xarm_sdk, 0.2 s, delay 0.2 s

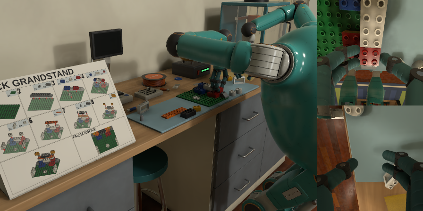R 387 -228 73, 0 -1 -100, 100 1 0, 39, tips 0 -28 145, 12 27 146, -12 27 147. L 403 -28 57, 1 0 -100, 1 -100 0, 30, tips 0 24 145, 12 -24 146, -12 -24 146. Base. Camera -319 1129 494, 65 -67 -37, -72 -70 0
right.set_servo_cartesian([387.0, -228.1, 72.6, -179.8, 0.3, 90.7])
right.set_gripper_position(261)
right.move_thumb(0.0, -28.4, 145.1)
right.move_index(11.5, 27.4, 146.4)
right.move_middle(-11.5, 27.5, 146.8)
left.set_servo_cartesian([403.3, -27.9, 57.2, -179.9, -0.6, 0.7])
left.set_gripper_position(205)
left.move_thumb(0.0, 23.6, 144.9)
left.move_index(11.5, -23.8, 146.1)
left.move_middle(-11.5, -24.2, 146.0)
base.move(0.0, 0.0, 0.0)

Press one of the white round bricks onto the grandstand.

right.set_servo_cartesian([386.2, -222.1, 72.6, -179.8, 0.3, 90.7])
right.set_gripper_position(262)
right.move_thumb(0.0, -28.8, 145.2)
right.move_index(11.5, 27.7, 146.3)
right.move_middle(-11.5, 27.2, 147.2)
left.set_servo_cartesian([406.7, -16.5, 83.1, -180.0, -0.6, 4.1])
left.set_gripper_position(299)
left.move_thumb(0.0, 31.2, 144.9)
left.move_index(11.5, -30.4, 146.1)
left.move_middle(-11.5, -30.8, 146.0)
base.move(-0.1, 0.1, 0.0)
